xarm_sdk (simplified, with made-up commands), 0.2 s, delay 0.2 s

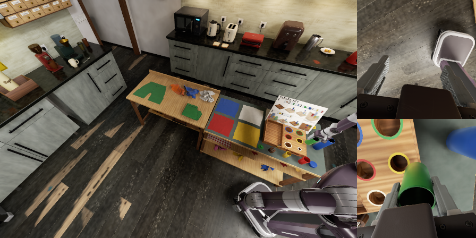R 299 -487 151, 2 -5 -100, -82 -57 1, 53. L 263 487 337, 0 0 -100, 0 -100 0, 94. Base. Camera 392 813 1286, 51 -25 -82, -47 -88 -3
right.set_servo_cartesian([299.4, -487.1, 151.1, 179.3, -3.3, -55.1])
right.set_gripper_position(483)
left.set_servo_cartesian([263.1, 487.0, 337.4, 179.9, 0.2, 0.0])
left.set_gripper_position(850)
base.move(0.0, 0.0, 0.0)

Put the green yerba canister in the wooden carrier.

right.set_servo_cartesian([321.2, -535.6, 138.2, 174.2, -3.9, -56.0])
right.set_gripper_position(431)
left.set_servo_cartesian([260.4, 484.9, 336.6, 179.9, 0.1, 0.0])
base.move(0.0, -0.1, 0.0)
